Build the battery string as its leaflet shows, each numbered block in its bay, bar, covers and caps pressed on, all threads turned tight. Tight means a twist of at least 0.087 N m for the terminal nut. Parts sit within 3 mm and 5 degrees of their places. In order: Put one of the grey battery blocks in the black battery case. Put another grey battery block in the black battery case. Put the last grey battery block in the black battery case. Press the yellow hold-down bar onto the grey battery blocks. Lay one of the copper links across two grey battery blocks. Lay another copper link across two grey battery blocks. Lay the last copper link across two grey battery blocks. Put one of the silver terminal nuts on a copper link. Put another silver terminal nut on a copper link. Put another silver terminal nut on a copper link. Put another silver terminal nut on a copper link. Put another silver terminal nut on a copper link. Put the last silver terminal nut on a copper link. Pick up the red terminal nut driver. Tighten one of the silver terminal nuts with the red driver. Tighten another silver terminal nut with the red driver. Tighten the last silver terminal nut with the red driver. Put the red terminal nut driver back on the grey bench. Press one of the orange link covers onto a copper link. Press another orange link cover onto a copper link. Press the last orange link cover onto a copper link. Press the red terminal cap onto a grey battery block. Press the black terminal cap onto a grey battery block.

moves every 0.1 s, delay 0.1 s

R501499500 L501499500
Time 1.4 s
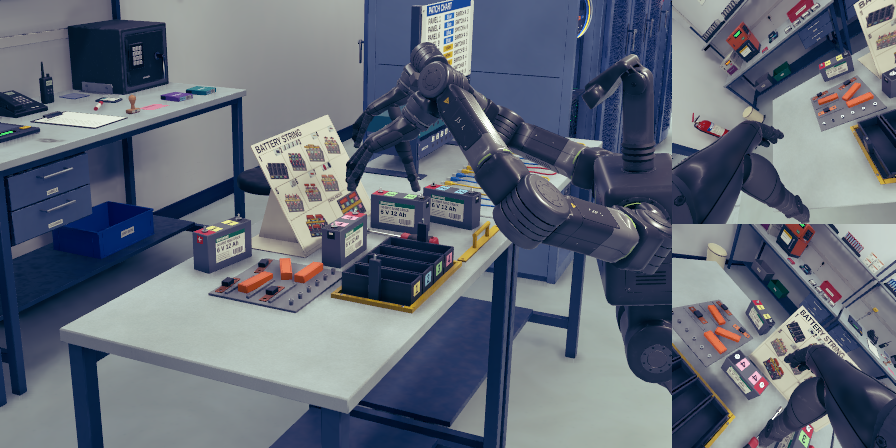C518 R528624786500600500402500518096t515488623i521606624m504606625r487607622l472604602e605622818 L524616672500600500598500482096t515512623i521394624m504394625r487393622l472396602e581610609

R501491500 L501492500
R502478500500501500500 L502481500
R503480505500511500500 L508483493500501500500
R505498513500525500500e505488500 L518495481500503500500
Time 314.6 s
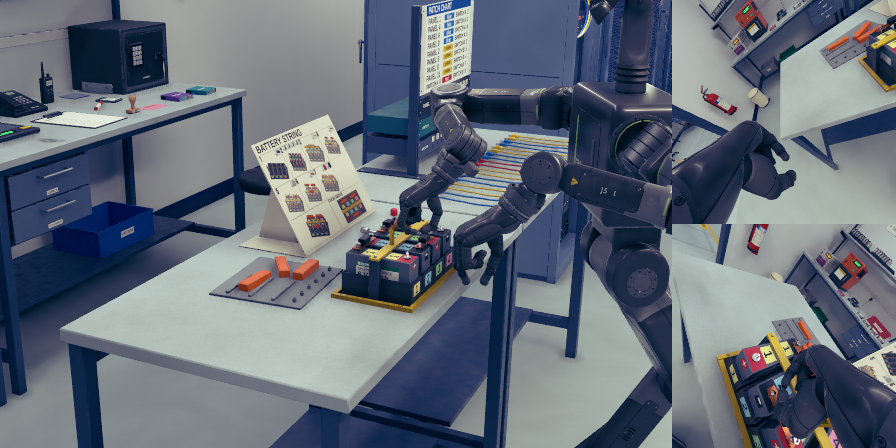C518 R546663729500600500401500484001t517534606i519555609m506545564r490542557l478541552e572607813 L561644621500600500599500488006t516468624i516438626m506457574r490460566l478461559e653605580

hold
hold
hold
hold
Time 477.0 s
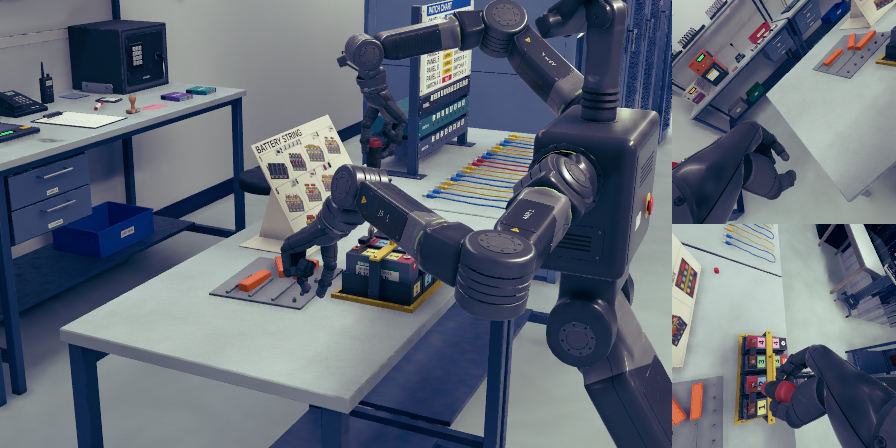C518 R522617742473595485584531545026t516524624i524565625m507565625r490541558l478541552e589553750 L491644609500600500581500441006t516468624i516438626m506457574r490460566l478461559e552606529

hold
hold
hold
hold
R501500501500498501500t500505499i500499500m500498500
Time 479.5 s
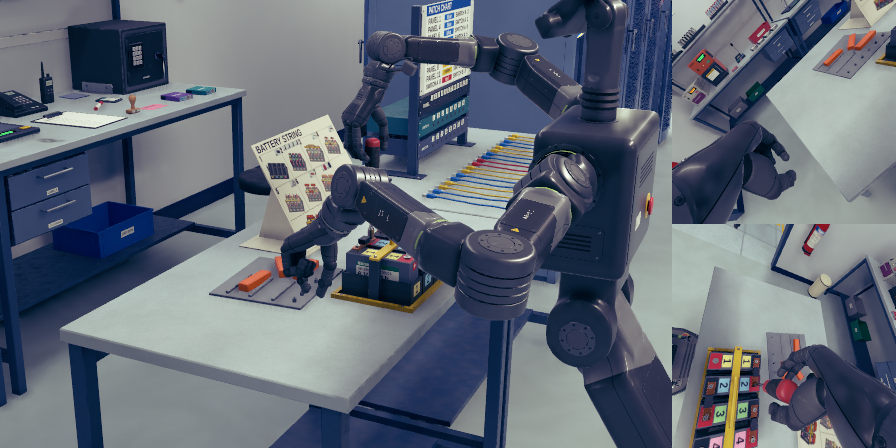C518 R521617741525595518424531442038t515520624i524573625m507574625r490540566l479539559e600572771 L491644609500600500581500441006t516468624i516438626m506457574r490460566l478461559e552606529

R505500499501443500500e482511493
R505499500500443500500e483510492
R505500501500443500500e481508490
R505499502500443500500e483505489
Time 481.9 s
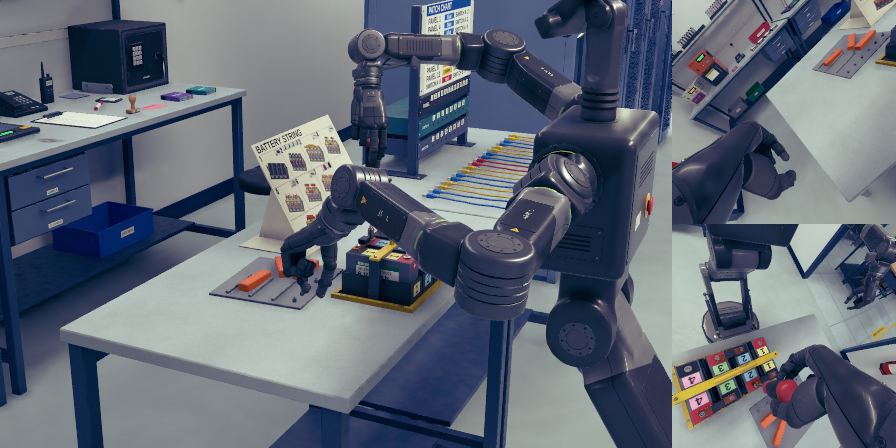C518 R522617741500595531500531405028t515525624i523566625m506570625r490540562l479540556e592569764 L491644609500600500581500441006t516468624i516438626m506457574r490460566l478461559e552606529

R497499501500558500500i500496499r500500497l500500498e520485505
R497499502500558501500e519480501
R498500504500557501500r500501497l500501498
R499500504500557500500e515475492
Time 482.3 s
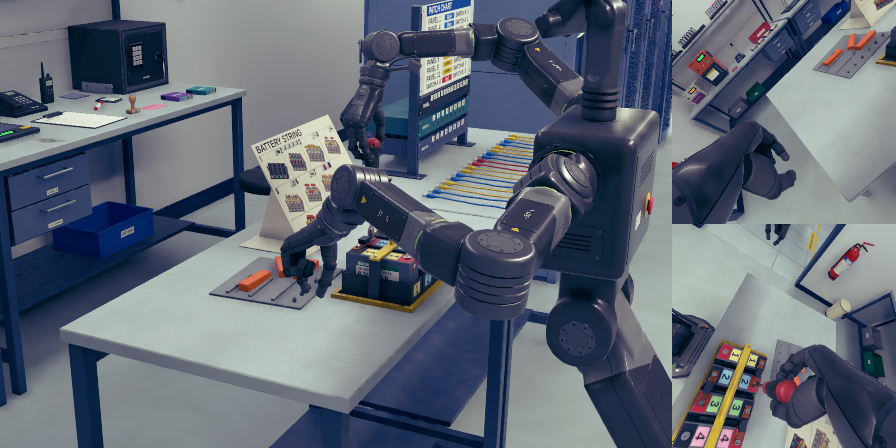C518 R521617741523595520429531437028t515525624i524566625m506570625r490540559l479540553e599563766 L491644609500600500581500441006t516468624i516438626m506457574r490460566l478461559e552606529

R500499504500559500500e511471486
R500499504500559500500r500501498l500501499e507470481
R501500504500557500500e503472478
R502500504500556499500e498484485
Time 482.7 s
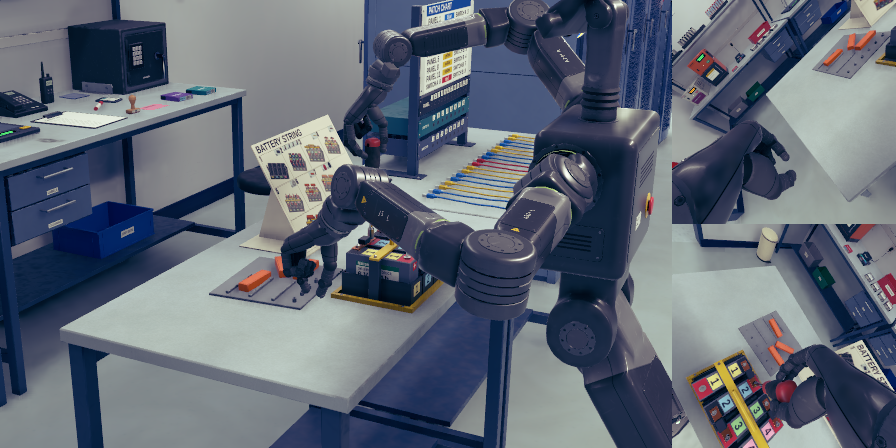C518 R521617741530595496405531510028t515525624i524566625m506570625r490541557l478541552e604552761 L491644609500600500581500441006t516468624i516438626m506457574r490460566l478461559e552606529

R503500504500557499500r500502499e494502498
R503500504500557500500e489514506
R503500505500558500500e486515504
R503500504499558499500e483506494
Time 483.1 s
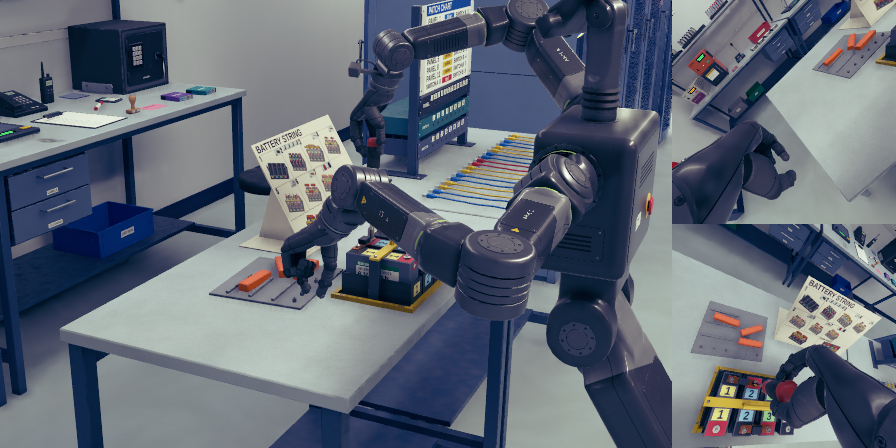C518 R521617742517595475444530577028t515525624i524565625m506570625r490543556l478542551e603551759 L491644609500600500581500441006t516468624i516438626m506457574r490460566l478461559e552606529

R504500502499558499500e482502489
R505500500500557499500e482502489
R505500500499558499500e483501487
R505500500499558500500e484499485
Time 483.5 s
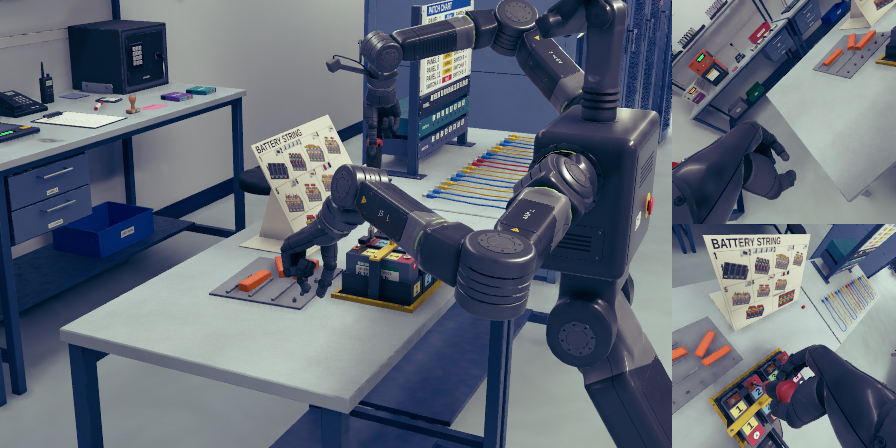C518 R521617742493595470520531593028t515525624i524565625m506570625r490543556l478542551e596553756 L491644609500600500581500441006t516468624i516438626m506457574r490460566l478461559e552606529

R505500500499558500500e485499486
R504500499499556500500e487500488
R503500500500537499500
R502500500500515499500
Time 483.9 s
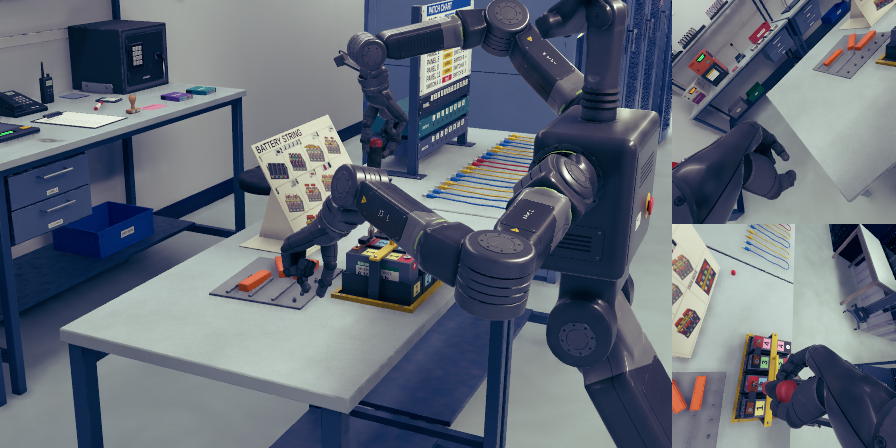C518 R522617742473595484581531550028t515525624i524565625m506570625r490543556l478542551e590552750 L491644609500600500581500441006t516468624i516438626m506457574r490460566l478461559e552606529

hold
Rt500509498i499498499m500494498
hold
hold
Ri500498500
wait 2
R501499502500494501500t500507499m500495499
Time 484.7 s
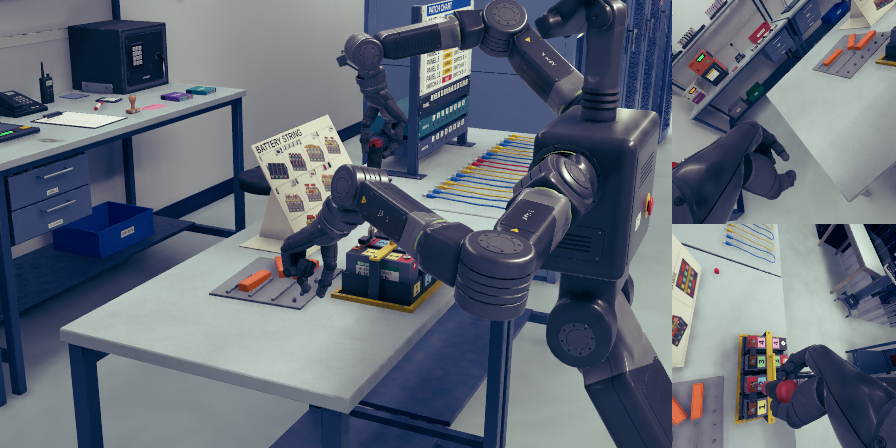C518 R522617742473595485584531545028t515525624i523566625m507570625r490543556l478542551e589552749 L491644609500600500581500441006t516468624i516438626m506457574r490460566l478461559e552606529

R500499502500486501500t500503500i500499500m500498500
R499500502500469500500t500499500i500501500m500501500
R498500502500453500500
R498500502500445500500t500499500i500502500m500502500e513500513
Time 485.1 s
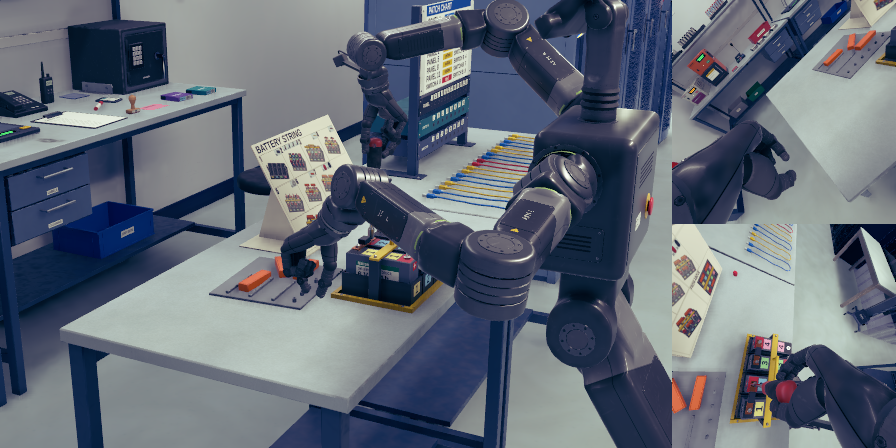C518 R522617742477595479571531564030t515523624i524566625m507570626r490543556l478542551e591553751 L491644609500600500581500441006t516468624i516438626m506457574r490460566l478461559e552606529

R498499502500443501500t500498500i500503500m500503500
R498499501500444501500i500503500e515504515
R498500500500444500500i500503500r500499501l500500501
R497499499500443500500i500503500r500499502l500498504
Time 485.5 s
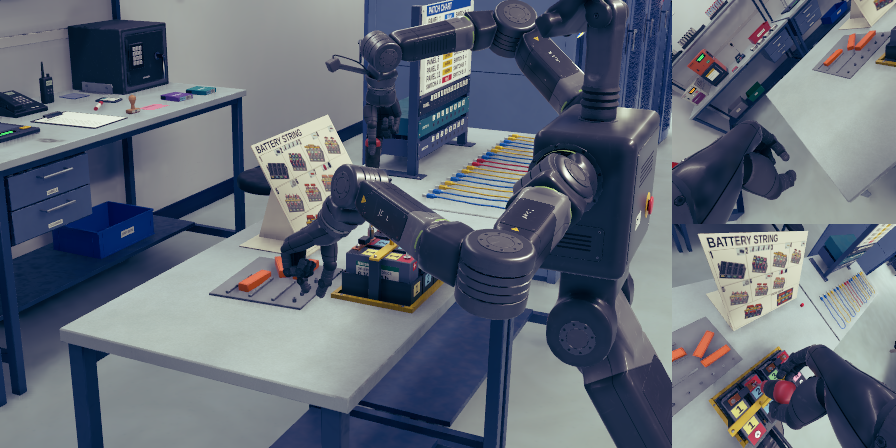C518 R521617743499595469503531595035t515522624i524569625m507573625r490543556l478542551e597554757 L491644609500600500581500441006t516468624i516438626m506457574r490460566l478461559e552606529

R497498498500442501500r500498506l500499503e513512518
R498499498500443501500i500502500r500499504l501497504
R500499498500444501500t500499500r500499507l501498503
R501500498500443500500r500499505l501499503e506518514
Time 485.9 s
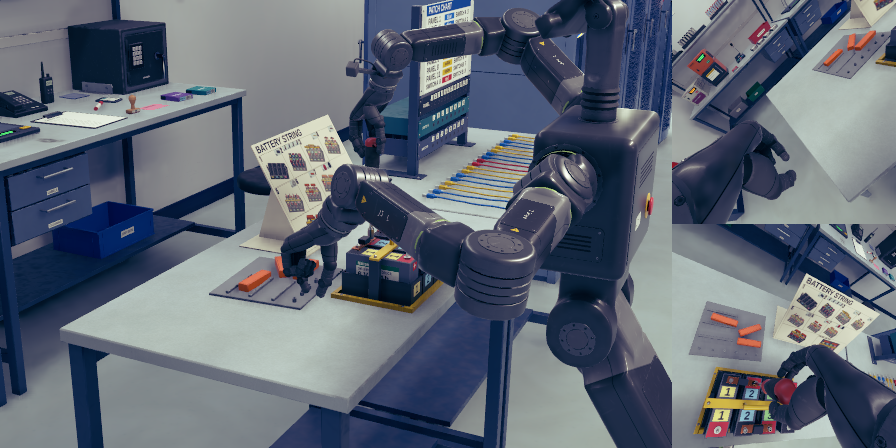C518 R521617742522595478432531566037t515521624i524572625m507574625r490541561l478540555e602559765 L491644609500600500581500441006t516468624i516438626m506457574r490460566l478461559e552606529

R501500497500442500500r500499503
R501499497500442501500r500500502l500500502
R502499498500443501500e495519507
R503500498500443501500l500500501
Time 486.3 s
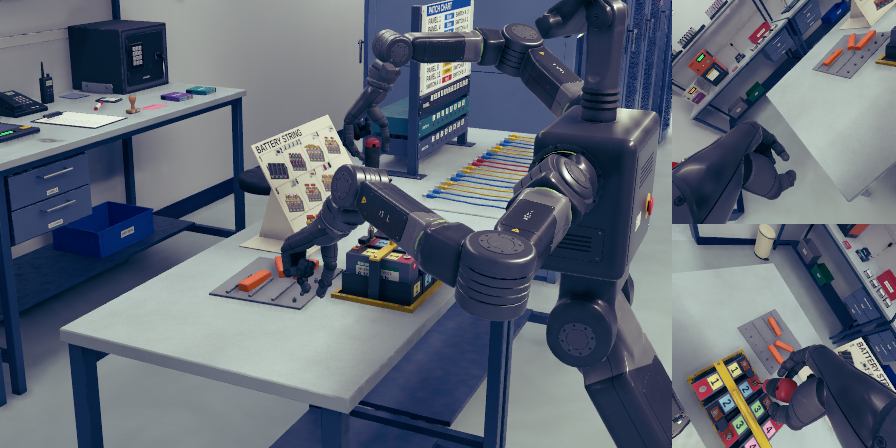C518 R521617741531595502405531494038t515520624i524573625m507574625r490540565l479539558e602568770 L491644609500600500581500441006t516468624i516438626m506457574r490460566l478461559e552606529

R504500498500443500500l500501501
R504500499500443500500e485514497
R504499499500442500500e483509493
R505499500500443501500e482508492
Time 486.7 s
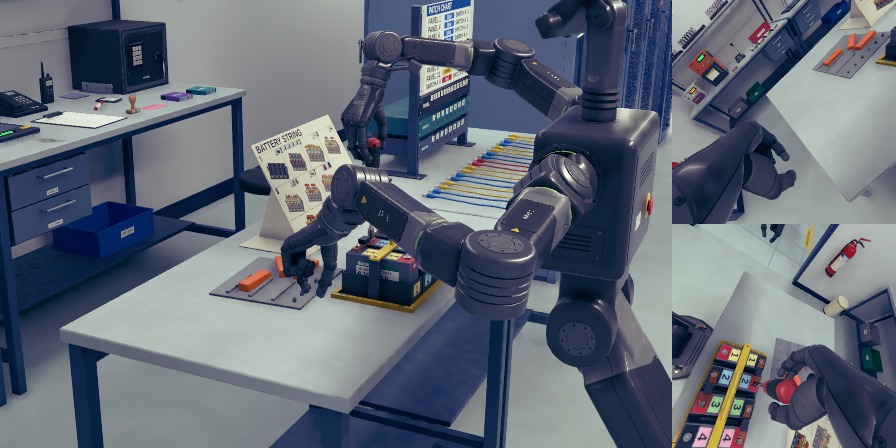C518 R521617741520595524441531426038t515520624i524573625m507574625r490541566l478539560e597575770 L491644609500600500581500441006t516468624i516438626m506457574r490460566l478461559e552606529

R505500500500443500500e481508490
R505499501500443500500e482506489
R505499502500442500500e482504488
R505499503501443500500e485503489
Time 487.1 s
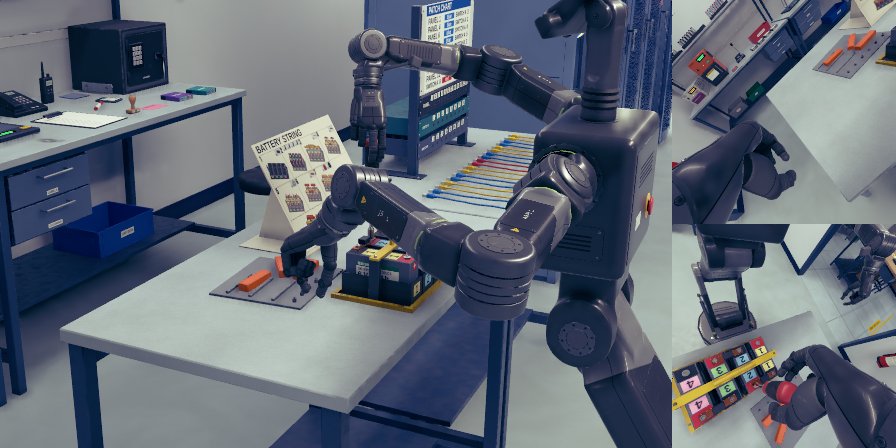C518 R522617741495595530515531406038t515520624i524573625m507574625r490541566l478539560e590578766 L491644609500600500581500441006t516468624i516438626m506457574r490460566l478461559e552606529

R504500504501444500500e489492488
R503499504500443500500e495477486
R503498504500446500500e498477488
R502498502500465500500e499488493
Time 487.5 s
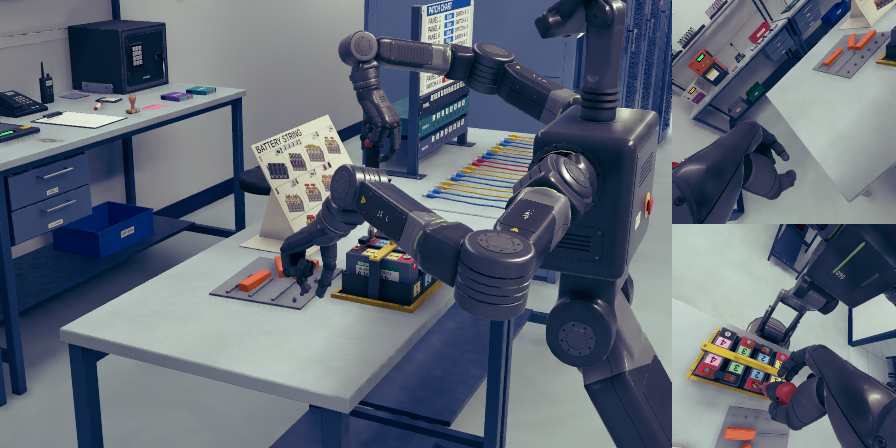C518 R522617742474595517579531447038t515520624i524573625m507574625r490541566l478539560e586574762 L491644609500600500581500441006t516468624i516438626m506457574r490460566l478461559e552606529

hold
hold
R501500502500500500500
hold
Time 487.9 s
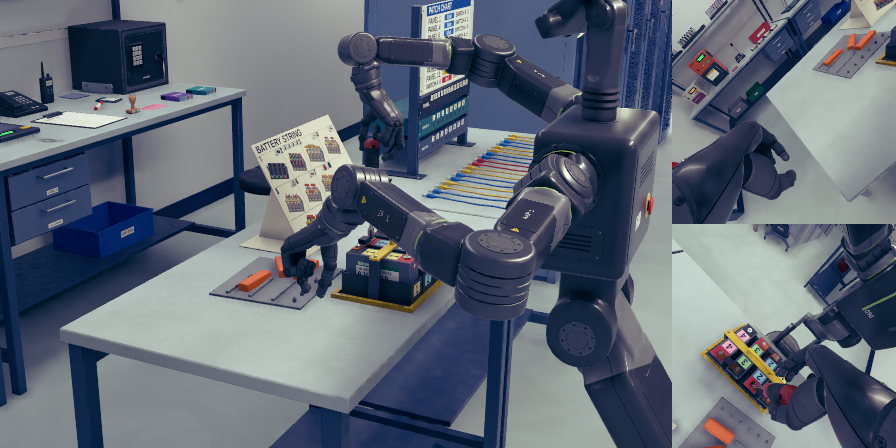C518 R522617742470595508591531474038t515520624i524573625m507574625r490541566l478539560e585571760 L491644609500600500581500441006t516468624i516438626m506457574r490460566l478461559e552606529

hold
R502499500500506500500t500503500i500498500m500497500
R502499499500514500500t500508500i500493500m500491500
R501499499500530500500t500512500i500489500m500488500
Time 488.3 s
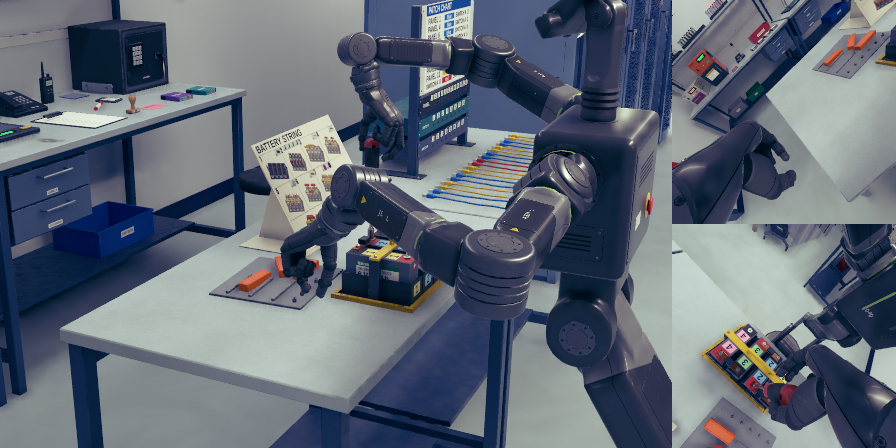C518 R522617742471595509591531471037t515521624i524573625m507573625r490541566l478539560e585571760 L491644609500600500581500441006t516468624i516438626m506457574r490460566l478461559e552606529

R500499498500545501500t500505499i500499500m500498499e506499505
R499500498500553500500t501518494i499496498m499493496r500500497l501500498
R499499498500555500500t503529488i498492496m499488493e512494507
R499499498500555500500t503529488i498489496m499484493l501500497
